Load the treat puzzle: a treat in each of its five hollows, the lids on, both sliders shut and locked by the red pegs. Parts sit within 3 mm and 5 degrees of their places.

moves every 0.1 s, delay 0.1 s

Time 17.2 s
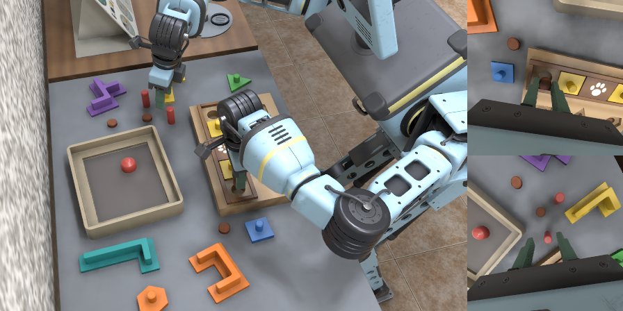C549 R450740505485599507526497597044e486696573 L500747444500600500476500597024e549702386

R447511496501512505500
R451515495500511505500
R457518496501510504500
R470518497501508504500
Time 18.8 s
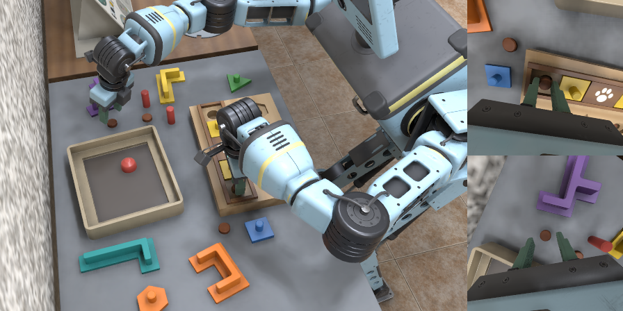C549 R419751503478597513551500586044e486703549 L500752444500600500476500597024e550705386

L500502500500500500506
hold
hold
hold
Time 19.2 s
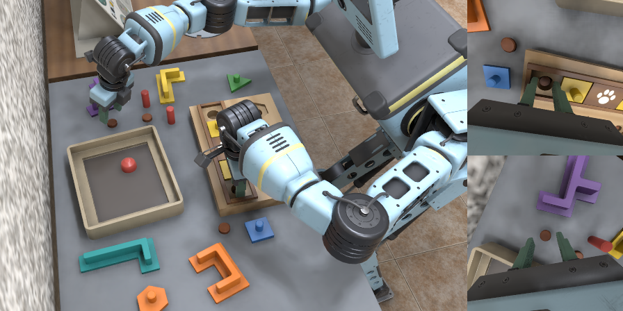C549 R419751503478597513551500586044e486703549 L500753444500600500476500597030e550705385

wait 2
R499506500
R499511501
R499514501500500501500
R499512500500501501493
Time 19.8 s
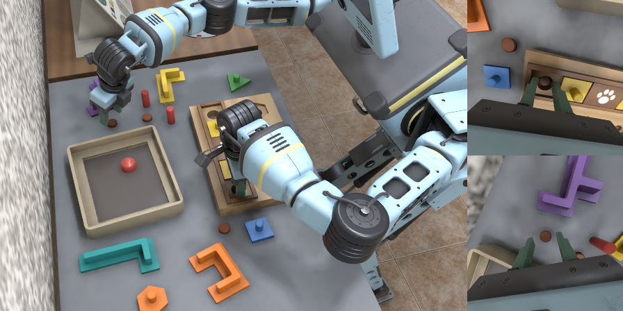C549 R418753503478597513551500586044e486704549 L500753444500600500476500597030e550705385

R500510499
R500507499
R500504500
hold
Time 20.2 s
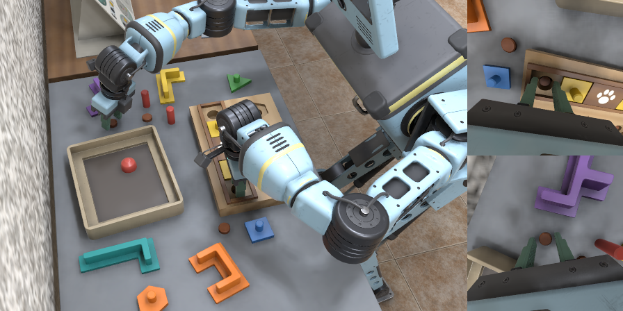C549 R418758503478596514552500585037e486706549 L500753444500600500476500597030e550705385

hold
R500500500500500500485
hold
hold
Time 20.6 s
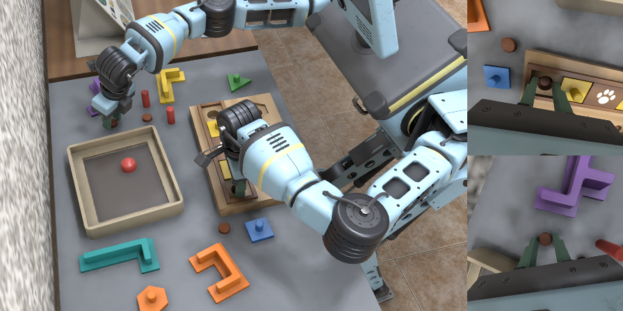C549 R418758503478596514552500585025e486706549 L500753444500600500476500597030e550705385

hold
hold
R500500500500500500497
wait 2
R501491500500498500500 L500495500
R504481500500496500500 L500488499500499500500
R515474501500492500500 L498482494500494500500
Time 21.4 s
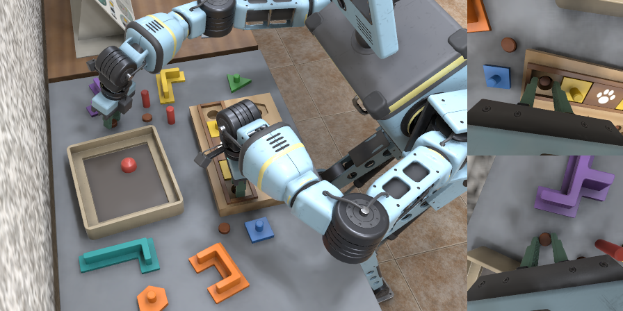C549 R418757503477596513551500586024e486706550 L500753444500600500476500597030e550705385

R529472501500488500500 L496480488500489500514
R539475502500486500500 L494482481500485500500
R546480502500485499500 L492487475500484500500
R550486502500484499500 L491493472500484500500
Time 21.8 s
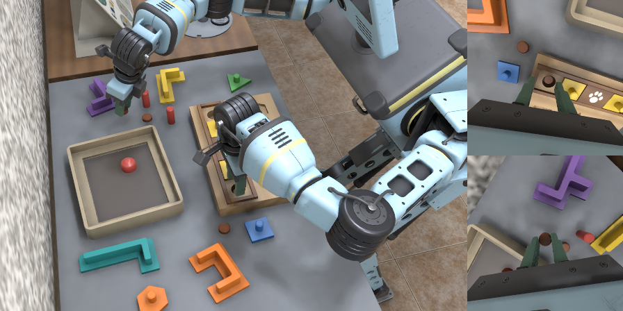C549 R430746504475596510536500593024e485699562 L498745439500600500462500592044e551701384

R551489502500484499500 L491497470500484500500e508496493
R552493502500484499500e505491527 L491502472500484500500
R552495502500484499500e505494525 L492506474500484500500
R553498502500484499500e504498520 L494510482500488499500
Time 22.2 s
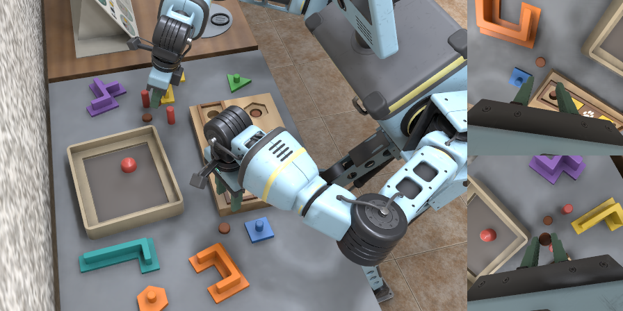C549 R452741504473596503513500599024e487695576 L494743426500600500441500580044e555700381

R552500502500484499500e504497516 L497510491500493500500
R550504502500484499500 L499506497499496500500
R548509502500485499500
R535513502500488499500
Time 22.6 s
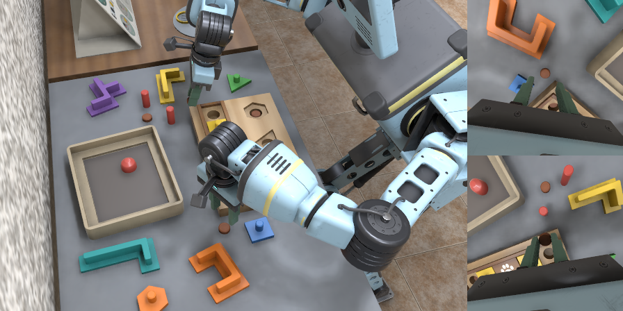C549 R474741505473596497489500599024e489694584 L492747421500600500430500572044e556702380

R520514500500492499500
R508510499500496499500
R503504500
hold
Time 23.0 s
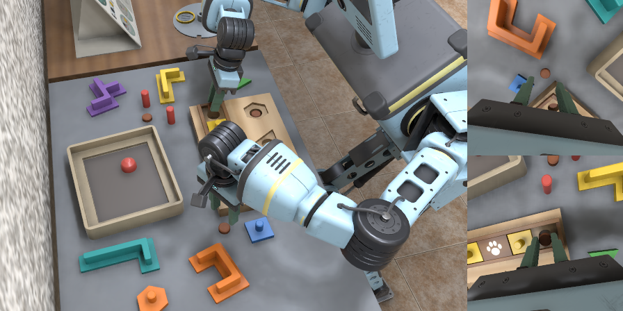C549 R484746506475597494476500597024e489697585 L492747421501600499430501572044e556702380

R500500500
hold
hold
R500504500
R500509499
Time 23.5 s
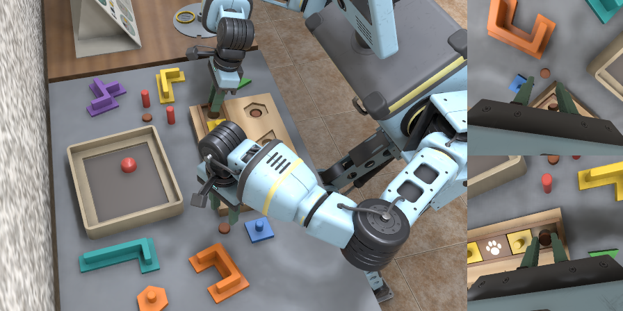C549 R484746506475597494476500597024e489697585 L492747421500600499430501572044e556702380

R500512499
R500511500
R500509500
R500506500
